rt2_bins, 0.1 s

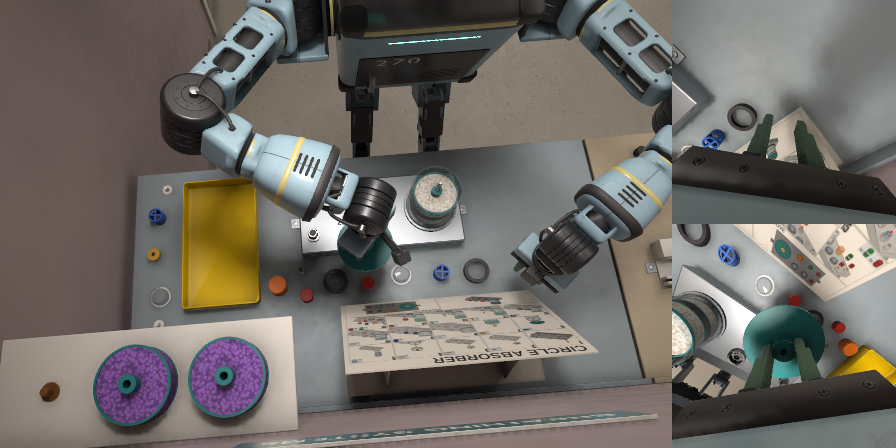R 469 -150 178, 0 0 -100, 76 -65 0, 30. L 540 184 91, 0 0 -100, 77 64 0, 31. Base. Camera 736 -205 1133, -31 0 -95, 7 100 -2

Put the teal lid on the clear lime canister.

0 118 142 134 128 128 128 204 128 128 128 128 128 128 183 128 128 128
